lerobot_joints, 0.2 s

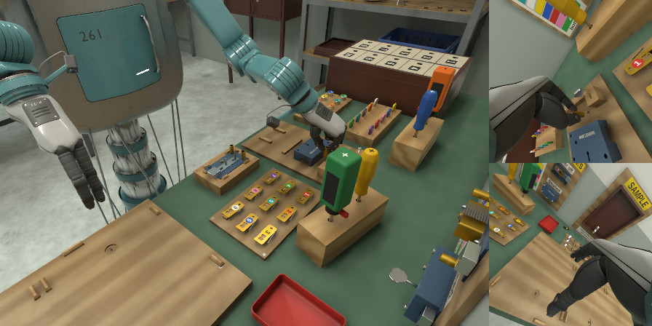R joints 29 36 -27 135 25 -104 44, 424 -209 1005, 0 0 -100, 100 0 0, 96, tips 15 -12 123, 21 106 124, 4 106 125. L joints 33 20 -28 86 -9 -88 38, 543 314 870, -13 32 -94, -92 -39 0, 0, tips 15 -35 124, 16 -56 126, 6 -44 68. Torso joints 363. Base. Camera 884 -252 1317, -60 51 -61, 67 75 -3
{"right_j1.pos": 28.8, "right_j2.pos": 35.6, "right_j3.pos": -26.5, "right_j4.pos": 134.8, "right_j5.pos": 24.8, "right_j6.pos": -103.6, "right_j7.pos": 43.5, "right_grip.pos": 100, "right_thumb_x.pos": 15.0, "right_thumb_y.pos": -12.0, "right_thumb_z.pos": 123.1, "right_index_x.pos": 21.2, "right_index_y.pos": 105.6, "right_index_z.pos": 124.3, "right_middle_x.pos": 4.0, "right_middle_y.pos": 106.3, "right_middle_z.pos": 125.3, "left_j1.pos": 33.2, "left_j2.pos": 20.0, "left_j3.pos": -28.2, "left_j4.pos": 86.1, "left_j5.pos": -9.2, "left_j6.pos": -88.1, "left_j7.pos": 37.6, "left_grip.pos": 0, "left_thumb_x.pos": 14.8, "left_thumb_y.pos": -35.3, "left_thumb_z.pos": 124.4, "left_index_x.pos": 16.5, "left_index_y.pos": -56.1, "left_index_z.pos": 126.4, "left_middle_x.pos": 6.0, "left_middle_y.pos": -43.8, "left_middle_z.pos": 67.6, "t1.pos": 363.3, "forward.pos": 0.0, "left.pos": 0.0, "turn_left.pos": 0.0}

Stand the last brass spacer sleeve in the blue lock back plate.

{"right_j1.pos": 28.8, "right_j2.pos": 35.6, "right_j3.pos": -26.5, "right_j4.pos": 134.8, "right_j5.pos": 24.8, "right_j6.pos": -103.6, "right_j7.pos": 43.5, "right_grip.pos": 100, "right_thumb_x.pos": 15.0, "right_thumb_y.pos": -12.0, "right_thumb_z.pos": 123.1, "right_index_x.pos": 21.2, "right_index_y.pos": 105.6, "right_index_z.pos": 124.3, "right_middle_x.pos": 4.0, "right_middle_y.pos": 106.3, "right_middle_z.pos": 125.3, "left_j1.pos": 30.8, "left_j2.pos": 18.9, "left_j3.pos": -30.1, "left_j4.pos": 96.0, "left_j5.pos": -11.3, "left_j6.pos": -95.6, "left_j7.pos": 37.2, "left_grip.pos": 1, "left_thumb_x.pos": 15.4, "left_thumb_y.pos": -40.4, "left_thumb_z.pos": 123.1, "left_index_x.pos": 17.0, "left_index_y.pos": -50.0, "left_index_z.pos": 124.0, "left_middle_x.pos": 6.0, "left_middle_y.pos": -43.8, "left_middle_z.pos": 67.5, "t1.pos": 363.3, "forward.pos": 0.1, "left.pos": 0.1, "turn_left.pos": 0.0}
